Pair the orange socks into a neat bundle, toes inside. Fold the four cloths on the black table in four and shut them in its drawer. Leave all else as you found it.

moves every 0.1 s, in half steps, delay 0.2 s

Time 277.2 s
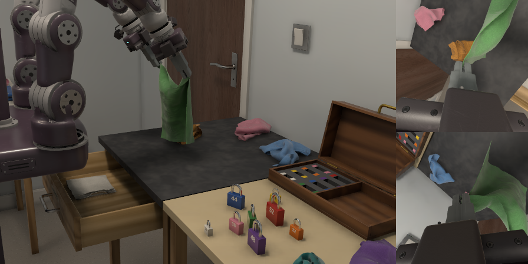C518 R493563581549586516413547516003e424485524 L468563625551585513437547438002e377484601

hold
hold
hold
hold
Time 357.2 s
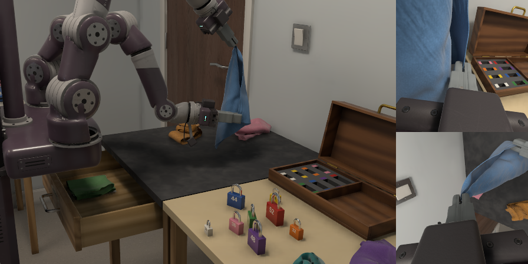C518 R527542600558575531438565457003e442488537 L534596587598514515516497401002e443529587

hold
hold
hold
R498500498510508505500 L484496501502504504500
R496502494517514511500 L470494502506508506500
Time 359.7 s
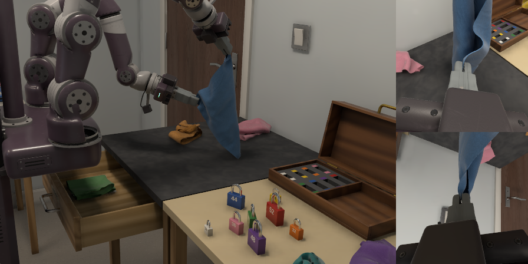C518 R522546592549570553416520551002e437486528 L501586600593535496486527405002e418503604

R486504491519520519500 L475482521514500509500
R486506491519520519500 L477482521514500509500
R484506491517520519500 L477482523513500511500
R484508491519520521500 L477480523513500511500
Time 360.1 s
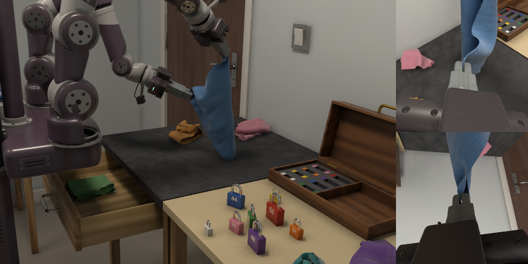C518 R520547590547568557424499565002e435485527 L496583605591541499483536408002e411498605

R484508491519520521500 L477480521514500509500
R487508489517520519500 L481478521514500509500
R484508491517520519500 L481480523513500513500e468480502
R484508493519520519500 L481480523513502515500e472478503
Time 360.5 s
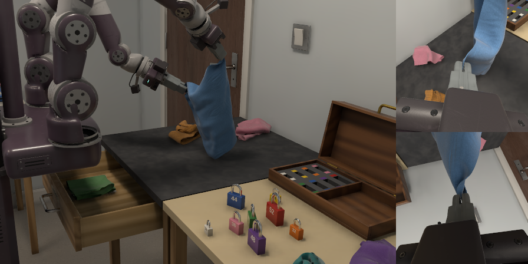C518 R517549588546566559438476575002e432485525 L490579611587548504479545413002e400492606

R484510493519520521500 L481480521513504513500
R484508493519520521500 L483480521513504513500
R484508495519520519500 L485480519513504515500
R484508495519520519500 L487480519513504515500
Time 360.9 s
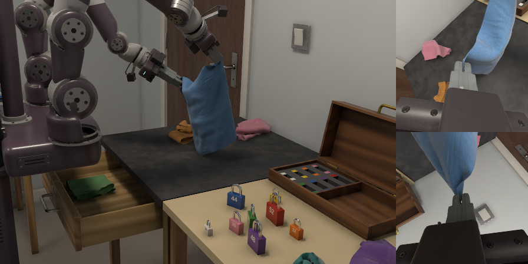C518 R514551587546565561453459578002e431484525 L487575615583555507474550418002e395489606

R484508497517520521500 L487482517511504515500
R486508497515520521500 L489484517511504515500
R486510497515520521500 L489484517511506515500
R484508497517520519500 L489482515511508515500
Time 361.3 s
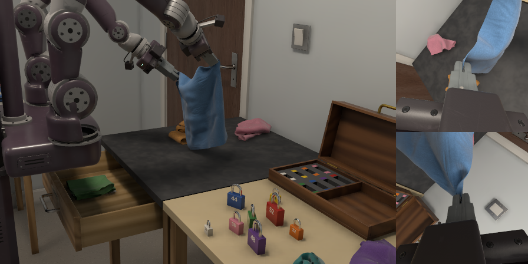C518 R511553586546563563473442577002e430484524 L484571619577563510465554423002e389487606

R484508497517522519500 L487484515511508515500
R486508497515520521500 L487484517509506515500
R484510497515520521500 L489484515509508515500
R486508499515520521500 L489486513509508515500
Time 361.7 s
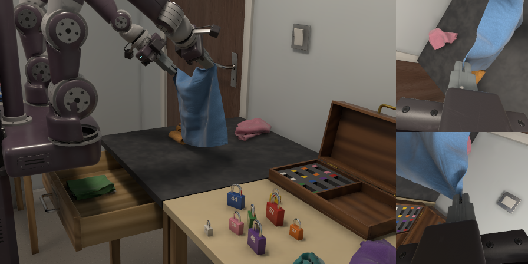C518 R508555585547562564494430572002e428484523 L482568622570571512455556430002e386486606

R486508499517520521500 L491484514509508515500
R484510497517520521500 L491484516509510515500
R484510497515520521500 L491486514507510514500
R484508499515520521500 L491486512507510514500
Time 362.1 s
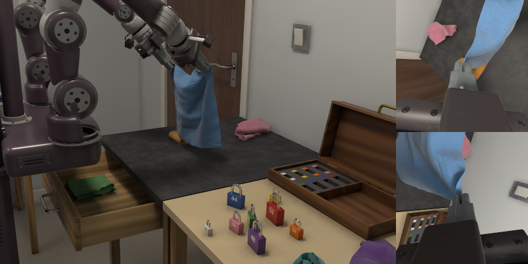C518 R505558585547561564519422560002e426484522 L480564626561578513443555438002e384485606

R486508499517522519500 L491484512507510514500
R486510497515520519500 L491486512505510514500
R490506497509512513500 L496492506504506508500
hold
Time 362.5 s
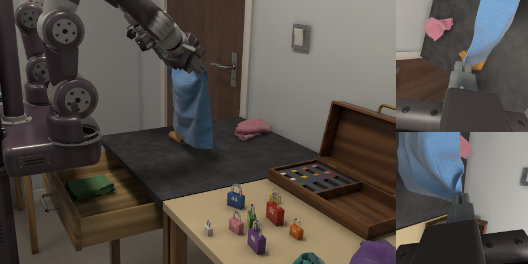C518 R502559585548560564538420547002e425484522 L478561628555583513434552445002e385485606

L500498500
hold
hold
hold
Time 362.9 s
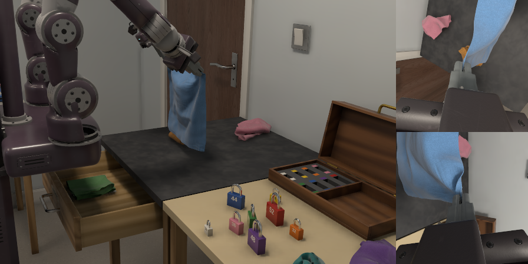C518 R501560585548560564545421542002e425484522 L478560629552585512431550448002e385485606

hold
hold
hold
hold
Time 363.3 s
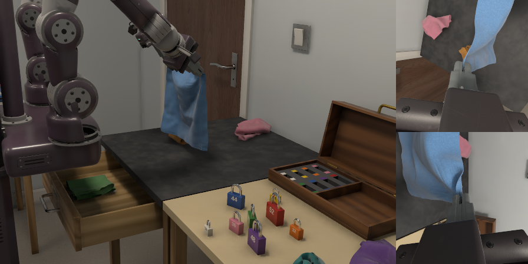C518 R501560585548560564545421542002e425484522 L478560629552585512431550448002e385485606

hold
hold
hold
hold
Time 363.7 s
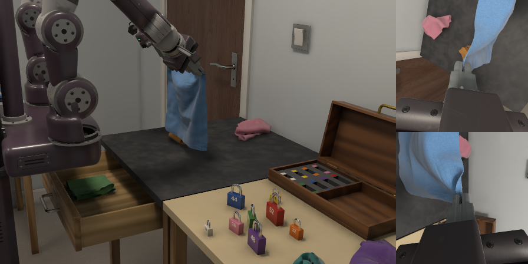C518 R501560585548560564544421542002e425484522 L478560629552585512431550448002e385485606

hold
hold
hold
hold
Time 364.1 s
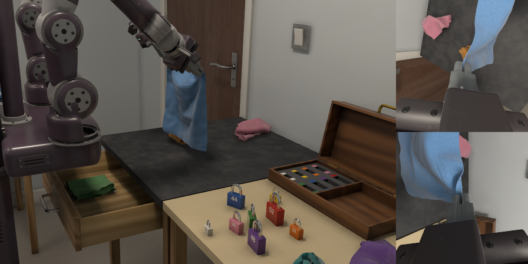C518 R501560585548560564544421542002e425484522 L478560629552585512431550448002e385485606

hold
hold
hold
hold
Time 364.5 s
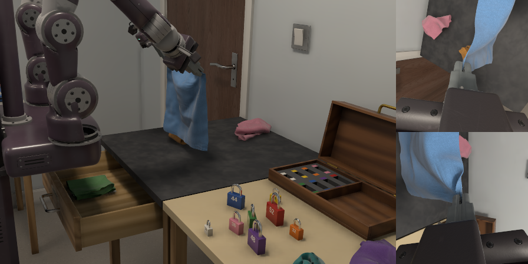C518 R501560585548560564544421542002e425484522 L478560629552585512431550448002e385485606

hold
hold
hold
hold
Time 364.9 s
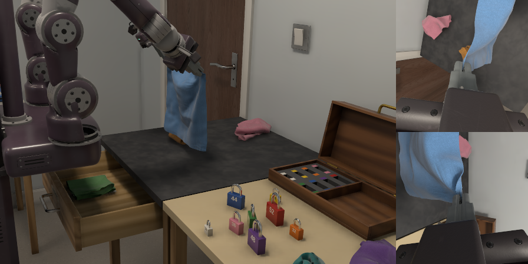C518 R501560585548560564544421542002e425484522 L478560629552585512431550448002e385485606

hold
hold
B499500500
B492500500
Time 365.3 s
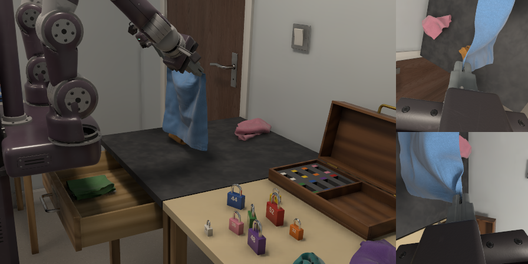C518 R501560585548560564544421542002e425484522 L478560629552585512431550448002e385485606

R498498500 B479500500
B464500500
B452499500
B445499500
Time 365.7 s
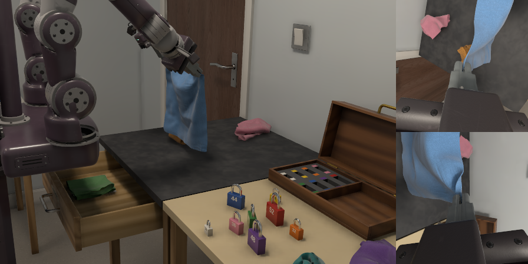C518 R499561584547561564545421542002e421484520 L476561628551585512431549448002e381485604

B444499500
L504502502500500502500 B447500500
B454500500
B465500500
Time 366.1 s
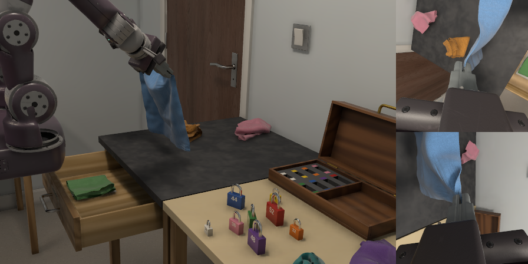C518 R476560571548560564544421542002e401484509 L453560616552584513431551448002e361485593

B479500500
hold
hold
hold
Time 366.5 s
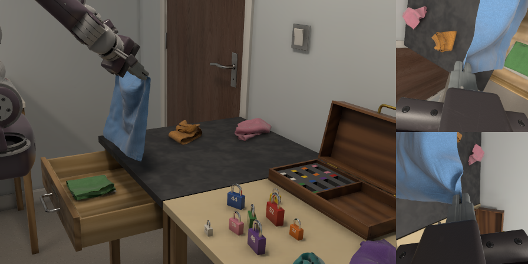C518 R462560564548560564544420542002e387484502 L438560608552584513431550448002e348485586

hold
hold
hold
hold
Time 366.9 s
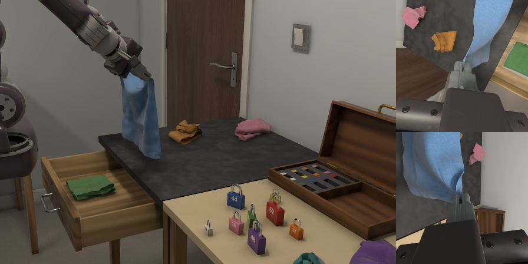C518 R464561565547561564545421542002e387484502 L441561609551585512431549448002e348485586

hold
hold
hold
hold
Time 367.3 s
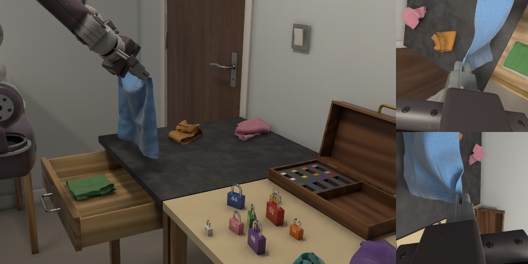C518 R464560565548560564544421542002e387484502 L440560609551585513431550448002e348485586

hold
hold
hold
hold
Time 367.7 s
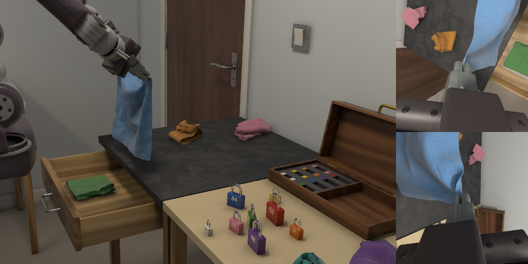C518 R463560565548560564544421542002e387484502 L440560609551585513431550448002e348485586

hold
hold
hold
hold
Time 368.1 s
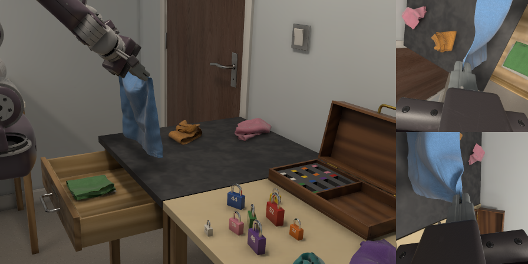C518 R463560565548560564544421542002e387484502 L440560609551585513431550448002e348485586

hold
hold
hold
hold
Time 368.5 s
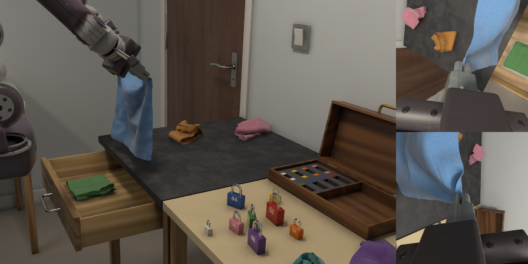C518 R463560565548560564544421542002e387484502 L440560609551585513431550448002e348485586

hold
hold
hold
hold
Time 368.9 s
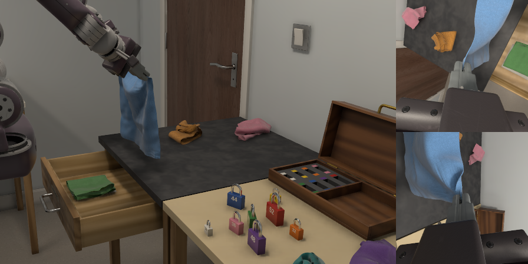C518 R463560565548560564544421542002e387484502 L440560609551585513431550448002e348485586

hold
hold
hold
hold
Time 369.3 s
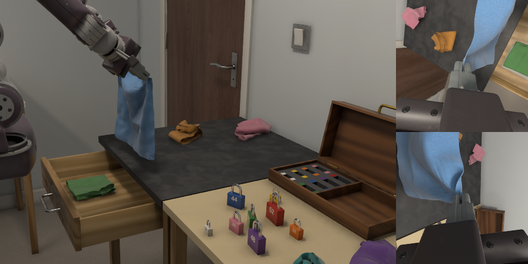C518 R463560565548560564544421542002e387484502 L440560609551585513431550448002e348485586

hold
hold
hold
hold
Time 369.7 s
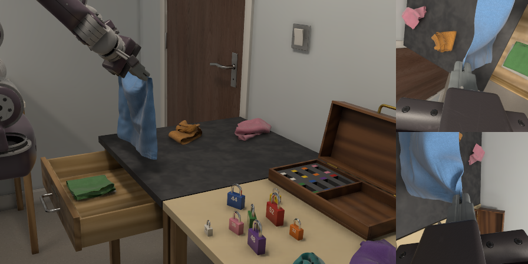C518 R463560565548560564544421542002e387484502 L440560609551585513431550448002e348485586

hold
hold
hold
hold
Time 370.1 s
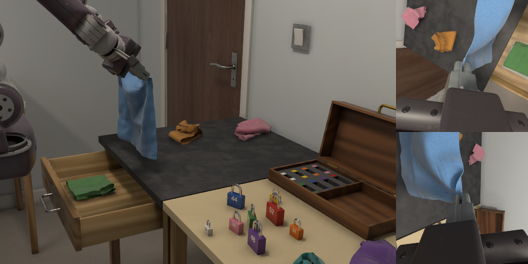C518 R463560565548560564544421542002e387484502 L440560609551585513431550448002e348485586

hold
hold
hold
hold
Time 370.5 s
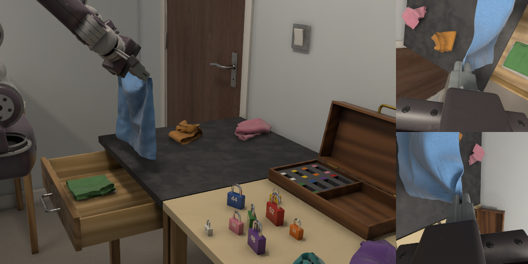C518 R463560565548560564544421542002e387484502 L440560609551585513431550448002e348485586

hold
hold
R485506489496498502500 L482506495506502504500
R471512478494496502500 L464512492512504507500
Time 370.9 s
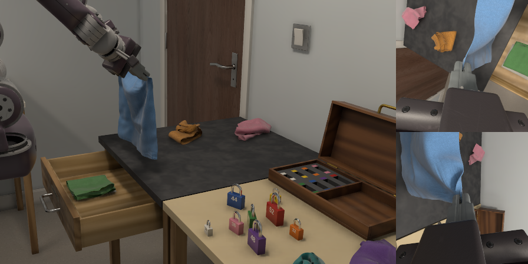C518 R463560565548560564544421542002e387484502 L440560609551585513431550448002e348485586

R469516474494496502500 L460516492514504509500
R471520476492496504500 L462518492514506509500e484494497
R477522481492494504500e498496500 L468522494514506509500e492492498
R483524485492494504500e496504498 L476524497512504509500
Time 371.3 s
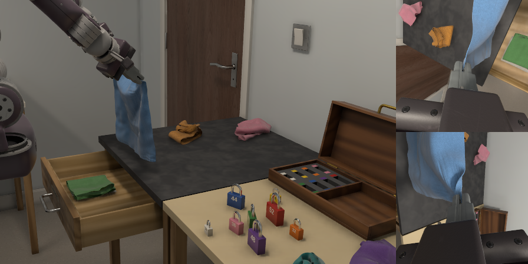C518 R459563561546563563544423545002e384484500 L434563608548586517428550453002e344485585

R485528489494498506500 L480526497508502506500
R484528491498502508500 L482528495e500500500
R486530491499504510500 L484530497e506496500
R488534491497504510500 L486534497e508498500
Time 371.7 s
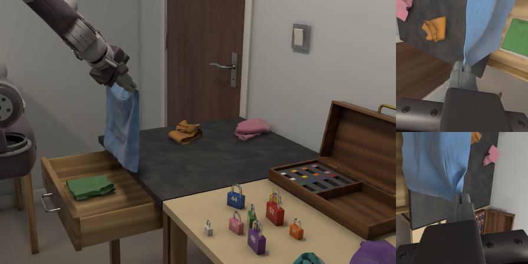C518 R454569557541568560546427551002e384484500 L428569607544587523423550460002e343484585

R492538494498504508500 L490536497e512502503
R494536496498502506500 L492534498e516502503
R496522498500502504500 L496522500e514500503
hold
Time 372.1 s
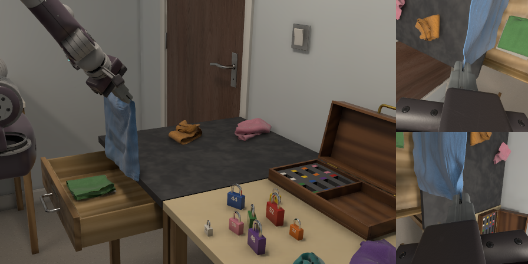C518 R452577556538571559552431550002e388485502 L425577606544587523423550460002e346485585

hold
hold
hold
hold
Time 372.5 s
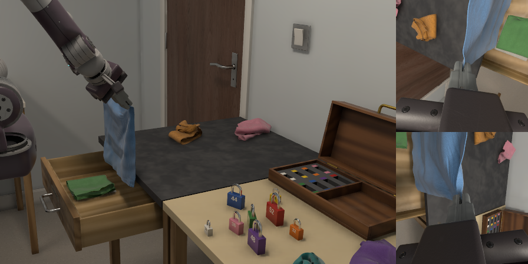C518 R452579556538572558553432550002e389485502 L425579606544587523423550460002e346484586

hold
hold
hold
hold
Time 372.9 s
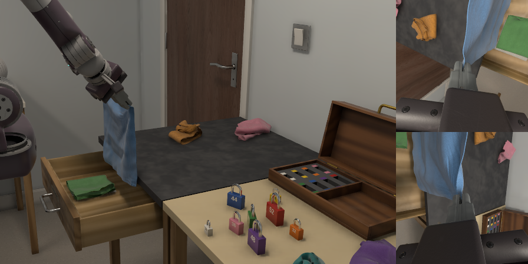C518 R452579556538572558553432550002e389485502 L425579606544587523423550460002e346484586

hold
hold
hold
hold
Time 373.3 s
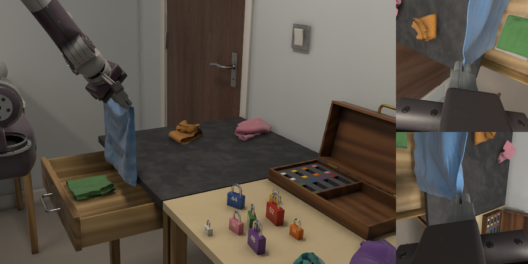C518 R452579556538572558553432550002e389485502 L425579606544587523423550460002e346484586

hold
hold
R519512511500502504500 L517512511
R539526522502504508500 L537526520
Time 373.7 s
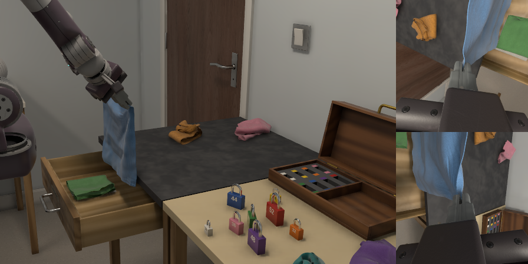C518 R452579556538572558553432550002e389485502 L425579606544587523423550460002e346484586

R549532527502506508500 L549532527
R549532525502508508500 L549530527
R545530524502508508500 L547526524
R545526524504508506500 L547526524
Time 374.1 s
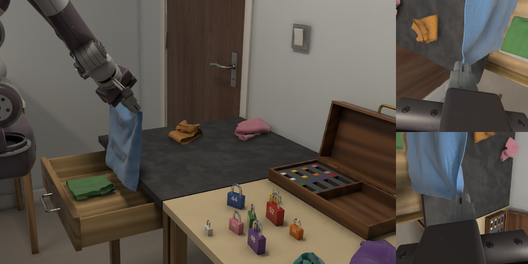C518 R459583559536573558557434548002e399487507 L432583610544587523423549460002e356486587

R549526527504506504500 L549526529
R551526529502506504500 L551526529
R553526529502506504500 L553524529
R553526529502504502500 L553524529
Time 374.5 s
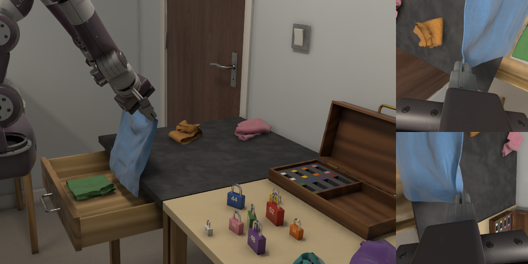C518 R469590565535574557563436544002e412491514 L443590615544587523423549459002e370490591

R553524529502504502500 L553522529
R551522527504506502500 L551520529
R549520527 L549520529
R549520525502502496500 L549518527
